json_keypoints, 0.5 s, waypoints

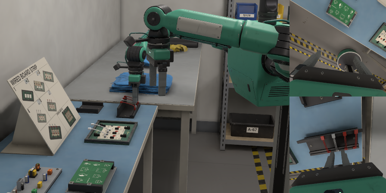R 519 -305 54, 0 0 -100, -34 -94 0, 22. L 582 387 291, 0 0 -100, 0 -100 0, 110. Base. Camera 907 1763 653, -20 -94 -27, -98 20 1
{"right": {"points": [518.3, -305.0, 173.9, 525.7, -284.8, 54.0, 511.6, -324.4, 53.8]}, "left": {"points": [581.9, 386.9, 410.7, 581.7, 321.9, 290.7, 581.6, 451.9, 290.7]}, "base": [0.0, 0.0, 0.000]}

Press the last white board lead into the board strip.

{"right": {"points": [519.4, -305.6, 149.8, 526.8, -285.4, 29.9, 512.7, -324.9, 29.7]}, "left": {"points": [581.9, 387.0, 410.6, 581.8, 321.9, 290.6, 581.7, 451.9, 290.6]}}
